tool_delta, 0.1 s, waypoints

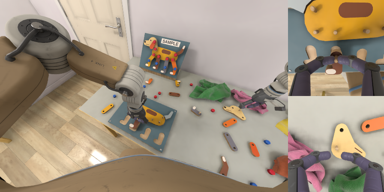R 609 512 287, 0 100 0, -99 0 -11, 20, tips 0 -18 130, 0 18 130. L -36 507 208, 0 100 0, 89 0 -46, 3, tips 0 10 129, 0 -9 130. Base. Head 0 53. Camera 560, 0 80 59, 100 0 0

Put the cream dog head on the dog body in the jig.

R499499513500500499501t500500500i500500500 L500500500500500500497t500489493i500521484 B500500500 E501500
